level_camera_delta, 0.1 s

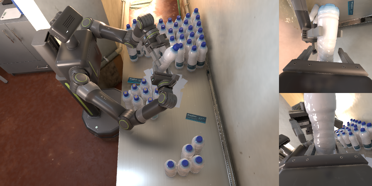R -1 763 619, -9 3 100, 87 48 7, 59. L 26 715 601, 40 50 -77, 71 35 60, 90. Camera 1151, -12 85 51, 99 14 0

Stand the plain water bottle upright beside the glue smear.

R499498500500500500490 L499499502
